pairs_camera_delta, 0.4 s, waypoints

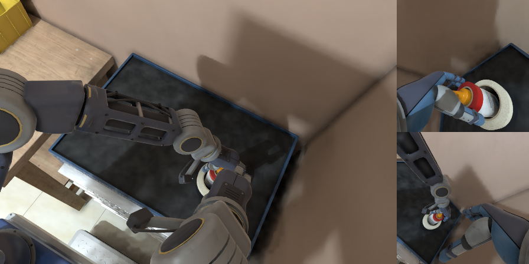R 29 111 456, -8 42 90, 48 -78 41, 81, tips 13 -10 103, 18 89 104, 3 90 105, -11 90 102. L 63 106 747, -9 43 90, -99 -15 -2, 75, tips 13 5 105, 20 -83 106, 5 -83 105, -8 -34 52. Camera 850, 8 -42 -90

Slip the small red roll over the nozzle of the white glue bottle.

R: position x=+0 y=+0 z=+0 | L: position x=+3 y=-18 z=-39 grip=-1 thumb thumb_x=+0 thumb_y=+0 thumb_z=+0 index index_x=+0 index_y=+0 index_z=+0 middle middle_x=+0 middle_y=-1 middle_z=+0 ring ring_x=+0 ring_y=+0 ring_z=+3
